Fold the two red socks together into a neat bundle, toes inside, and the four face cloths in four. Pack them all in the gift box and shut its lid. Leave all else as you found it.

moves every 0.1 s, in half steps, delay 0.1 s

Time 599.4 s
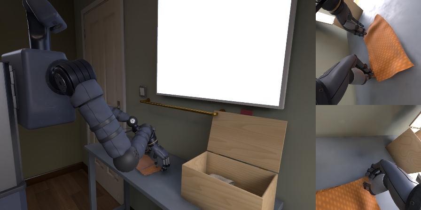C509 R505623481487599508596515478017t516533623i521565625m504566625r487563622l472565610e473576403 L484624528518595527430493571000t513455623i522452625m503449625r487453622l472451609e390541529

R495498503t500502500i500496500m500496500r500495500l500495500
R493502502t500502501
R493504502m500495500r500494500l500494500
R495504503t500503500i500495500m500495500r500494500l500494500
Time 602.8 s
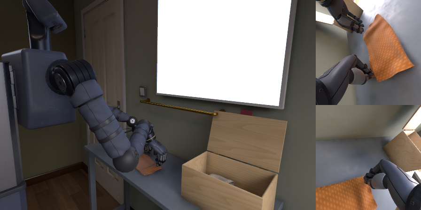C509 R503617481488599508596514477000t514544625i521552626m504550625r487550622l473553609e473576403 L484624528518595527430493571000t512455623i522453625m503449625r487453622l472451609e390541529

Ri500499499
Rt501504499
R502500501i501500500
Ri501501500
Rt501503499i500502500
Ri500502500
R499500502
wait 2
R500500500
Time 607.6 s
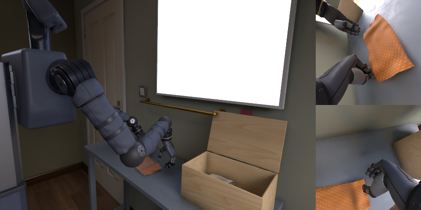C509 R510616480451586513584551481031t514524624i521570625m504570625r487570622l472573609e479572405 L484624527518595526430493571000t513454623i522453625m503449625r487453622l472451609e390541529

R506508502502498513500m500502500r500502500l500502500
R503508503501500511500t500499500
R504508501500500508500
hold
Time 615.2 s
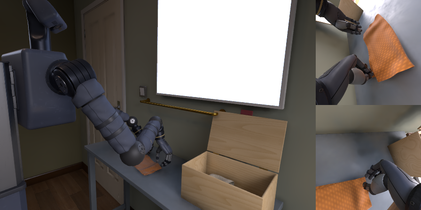C509 R505617481467594500592532478013t515532624i521560625m504561625r487559622l472560610e478572409 L484624527518595526430493571000t513454623i522453625m503449625r487453622l472451609e390541529

R486510504489498482500t500503500i500494500m500495500r500494500l500494500
R489512501491498487500t499504500i500494500m500495500r500495500
R494512500496500493500i500495500m500495500
R496512501497500495500t500504501m500496500
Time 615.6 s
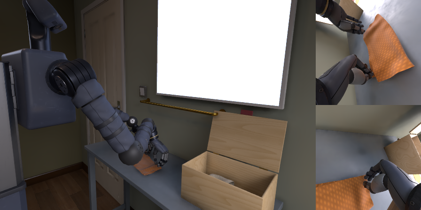C509 R503619481480597491596518478003t515536624i521553626m504555626r487552622l472553610e476573411 L484624528518595526430493571000t513454623i522453625m503449625r487453622l472451609e390541529

R498510501t500504500
R499510502499500498500t500505500
R500510500t501505498i500494498m500498499r500496500l500496500
R500508500501500498500t501511496i499491496m500496498
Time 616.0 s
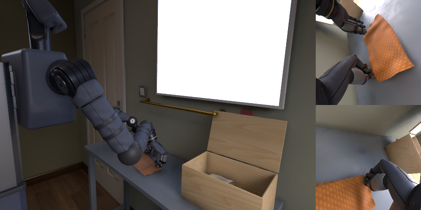C509 R502622481482598490596515477000t515540625i521551626m504551626r487551622l472553610e475574412 L484624527518595526430493571000t513454623i522453625m503449625r487453622l472451609e390541529

R500506500t502518493i499487495m500494498
R500504500t503520492i499487495m500495498
Rt503519492
Rm501495497
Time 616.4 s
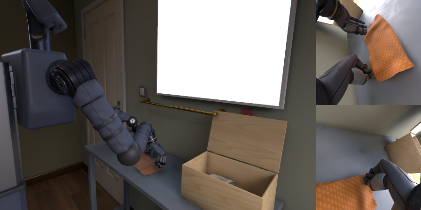C509 R502623481483598490596514477000t514543624i523549625m504548625r487547622l472549610e475574411 L484624527518595526430493571000t513454623i522453625m503449625r487453622l472451609e390541529

hold
hold
hold
R500504500
hold
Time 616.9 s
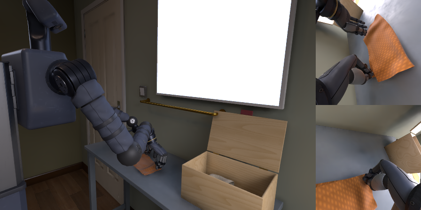C509 R502623481483598490596514477000t514545623i525547625m504549625r487547622l472549610e475574411 L484624527518595526430493571000t513454623i522453625m503449625r487453622l472451609e390541529

R499504502
R499504502
R500504500
R501504498
R501504496
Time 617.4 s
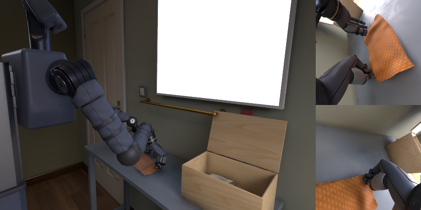C509 R502624481483598490596514477000t514545623i524547625m504549625r487547622l472549610e475574411 L484624528518595527430493571000t513454623i522453625m503449625r487453622l472451609e390541529

R502504492m500495498
R503502490
R503502490
R504504493
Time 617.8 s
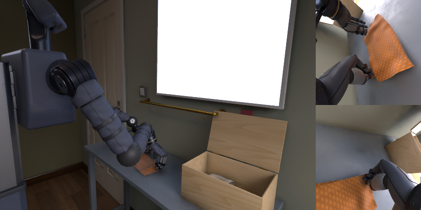C509 R503624480483598490596514477000t514545623i524546624m504549625r487547622l472549610e475574410 L484624528518595526430493571000t513454623i522453625m503449625r487453622l472451609e390541529

R504504493
R505504491
R505504491
R505504491
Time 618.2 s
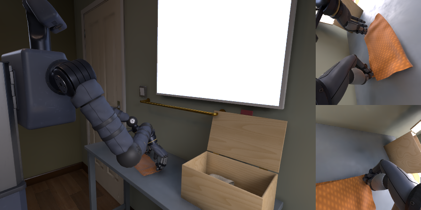C509 R503624478483598490596514477000t514545623i524546624m504549625r487547622l472549610e475574409 L484624528518595526430493571000t513454623i522453625m503449625r487453622l472451609e390541529

R505504491
R503504490
R502504492
R502506492
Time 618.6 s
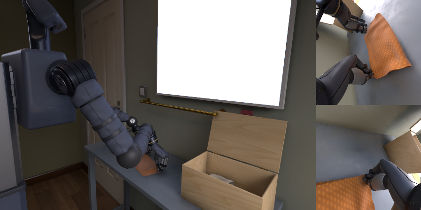C509 R504624476483598490596514477000t514545623i524546624m504549625r487547622l472549610e475574407 L484624528518595527430493571000t513454623i522453625m503449625r487453622l472451609e390541529

R504506493
hold
hold
hold
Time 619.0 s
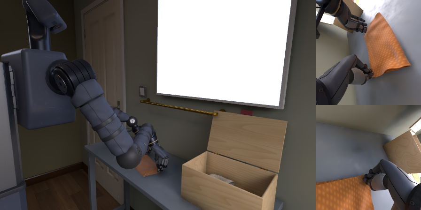C509 R505624476483598490596514477000t514545623i524545624m504549625r487547622l472549610e476574406 L484624528518595527430493571000t513454623i522453625m503449625r487453622l472451609e390541529

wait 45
L499504502
L499500502
L499498502
L499496502
L502492501
R499504498 L502490501
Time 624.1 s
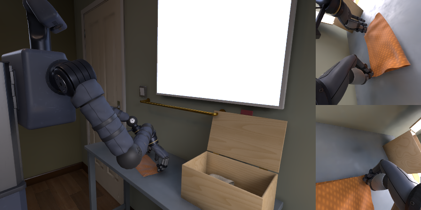C509 R505624476483598490596514477000t514545623i524545624m504549625r487547622l472549610e476574406 L483623528518595527430493571000t513454623i522452625m503449626r487453622l472451609e389541530

L500488500
R501502498 L500488500
L502488501
R501500498499498498500 L500488500499498502500
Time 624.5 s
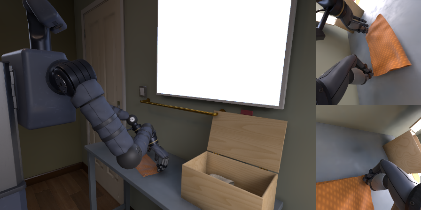C509 R505624476483598490596514477000t514545623i524545624m504549625r487547622l472549610e476574406 L483621528518595527430493571000t513454623i522452625m503449626r487453622l472451609e389539531

R499494498 L500486500t503500500i498499500m501501499r500496500l500496500
R499488498501496498500i496492496 L500484500t502502501i499498501m500501500
R500482500502494499500t503510496i496495498m501498498r500502500l500502500 L498482501498498499500t502502500i499499500m500501500
R500480500501492496500t502501500i497502500m500502499r500506500l500505500 L495482503498496499500t502499499
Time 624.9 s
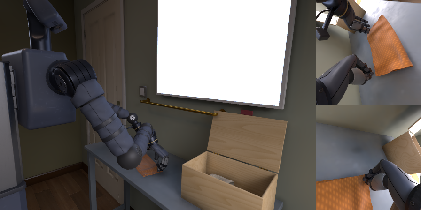C509 R505623475485598490597513479000t514545623i524546624m504549625r487547622l472549610e476574405 L484618528517595527430493571000t513456624i522449626m504448626r487451621l472449609e389537532

R498478499501492496500t502493501i500509501m500507500r500510500l500508500 L492482506498496499500t501500499i500497500m500500499r500498500l500498500
R498478499502490499500t502494501i500508501m500504500r500507500 L490480507498494501500t501502500i501493502m500498500r500497500l500497500
R498480499502488499500t502492502i500509501m500506501r500506500l501506500 L487478509498492501500t501506500i501492501m500494500r500494500l500494500
R498480501501488496500t501494501i499504500m500504500r500504500l500505500 L485478510496492501500t501505500i501493501m500496500r500496500l500496500
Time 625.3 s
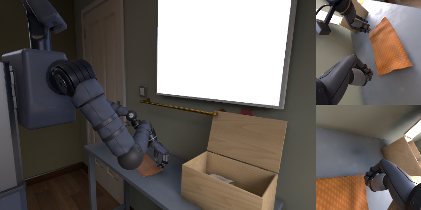C509 R505617475488599490599511487000t515540624i522556626m504555625r487556622l472556609e478573402 L482613530515595526426494567000t513459624i522448626m503448626r487447621l472445609e385533537

R494480505501484496500t500495501i499502500m500504500r500504500l500505500 L484480512496490501500t501506501i500493500m500495500r500495500l500495500e482478518
R494480507503480497500i500502499m500503500l500504500 L483478514496488499500e482474520
R492480506503476497500t500497500i500503500m500503500r500503500l500504500 L481480513496490499500i500493500m500497500r500497500l500497500
R488482507501474498500t500497500 L479480515496490501500t501502500i499497499m501497500r500497500l500497500
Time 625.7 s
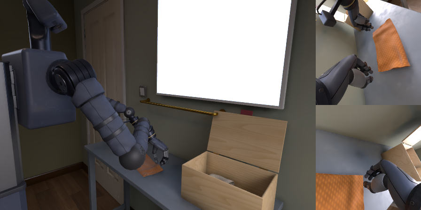C509 R504613476491599490600509498009t515535625i521559626m504559625r487560622l472562609e479572400 L478609532514596524422496562007t514465624i522443626m503443626r487442621l472440609e382529540

R486482511502470499500t500496500i500504500m500504500r500504500l500504500 L479482515498488501500
R486480513503468497500 L479484515498486501500t501502500i499499499m500497500r500497500l500497500
R484480512503466497500t500495500i500505500m500505500r500505500l500504500 L476484518496486501500t500502500i500498500
R483482514504466499500t500497500i500503500m500503500r500503500e520484483 L473484519496486501500t500503500i500497500m500497500r500497500l500497500
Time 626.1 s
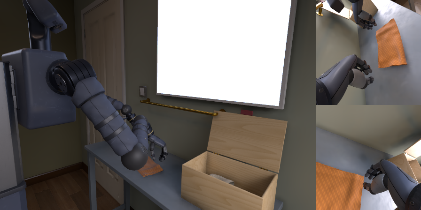C509 R501609478496599490598506521017t515531625i521563625m504563625r487564622l472566609e482570397 L474605535511597523417497555012t515467624i521440625m504439626r487439621l472437609e377526543

R483486514504464499500t500495500i500505500m500505500r500505500l500504500 L471484521496484501500
R486488513502464499500t500497500i500502500m500502500r500502500 L468484524495482503500t500503500i500497500m500497500r500497500l500497500
R486490511502466501500t500495500i500504500m500504500r500504500l500505500 L465486525495482503500
R486490513504466501500l500503500 L465486525496480501500t500503500i500497500m500497500r500497500l500497500e464478515
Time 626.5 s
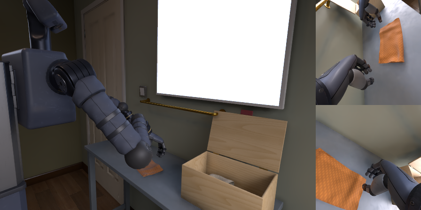C509 R498606481500600492588504547027t515526625i521568625m504568625r487569622l472570609e486567393 L467601540507598521410498544018t515470624i521437625m504436626r487436621l472434609e370522547

R486492513504466501500t501495500i500505500m500505500r500505500l500504500 L465486525496480501500e467478513
R488494511504464501500t501497500i500503500m500503500r500503500 L464488525494480500500t500503500i500497500m500497500r500497500l500497500e467484511
R488494513504462501500t500496500i500504500m500504500r500504500l500504500 L465488527494480500500
R486494513504462501500 L465490527496480501500t500503500i500497500m500497500r500497500l501497500
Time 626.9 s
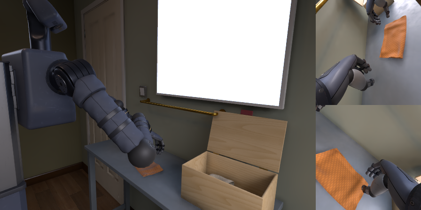C509 R495604484501600494573503569036t515521625i521572625m504573625r487573622l472575610e489564390 L459598545504598518405499530024t515473624i521434625m504433626r487433621l472431609e362518550

R486496513503464503500t500496500i500504500m500504500r500504500l500504500 L465490525496480501500
R486496513503464503500 L466490523496480501500t501503500i500497500m500497500r500497500l500497500
R488496513504464501500t500496500i500504500m500504500r500504500l500504500 L468490524496480499500
R488496511504464501500 L470492524496482499500t500503500i500497500m500498500r500497500l500497500
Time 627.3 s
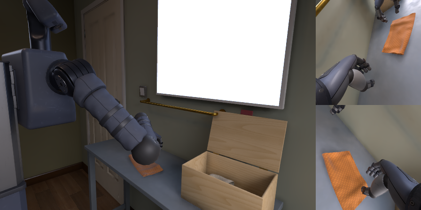C509 R492603487501600497550502587044t515518625i521576626m504577625r487577622l472579610e492560388 L451596551502599514401499515030t515475624i521430625m504430626r487430621l473428609e354516551

R488496511503464503500t500496500i500504500m500504500r500504500l500504500 L470492523494482498500
R488498511501466502500 L471492521494482498500t500503500i500498500m500498500r501498500l500498500
R491500510501468502500t500496500i500503500m500503500r500503500l500503500 L473494521496482499500
R491498510501470502500i500503500m500503500r500503500l501503500 L473494521496482499500t500503500i500498500m500497500r500498500l500498500
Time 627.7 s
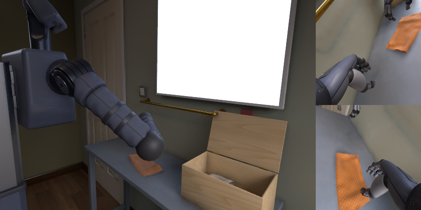C509 R489603490501600499524501597052t515514625i521581626m504581625r487581622l472583610e496556387 L445594556501599511400501501036t515478624i521427626m504428626r487427622l473425609e346516552

R491500510502472501500t500497500i500503500 L473494519496484499500
R491500508502474501500t500497500i500503500m500503500r500503500l500503500 L473494519496484499500t500502500i500498500m500498500r500498500l500498500
R492502506500476500500 L473496519497484497500e475494499
R494504507500476500500t500497500i500503500m500503500r500503500l500502500 L473496519497484497500t500502500i500498500m500498500r500498500l500498500
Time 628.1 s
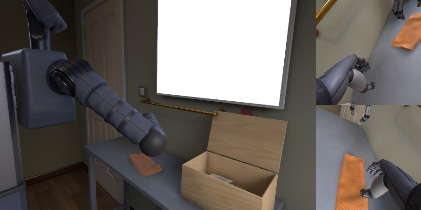C509 R487602492500600500502500600059t515510625i521584626m504584625r487584622l473587610e498553389 L439593560501600508401502487041t515481624i521425626m504425626r487425622l472423609e340516551

R491504508500476500500i500502500 L476494518497484497500
R492504506502478501500t500497500i500502500m500502500r500502500l500502499 L477496516496484499500t500502500i500498500m500498500r500498500l500498500
R494504507502480501500 L477498516498486499500
R496506505500482500500t500498500i500502500m500502500r500502500 L478496517499486498500t500502500i500498500m500499500r500498500l500498500
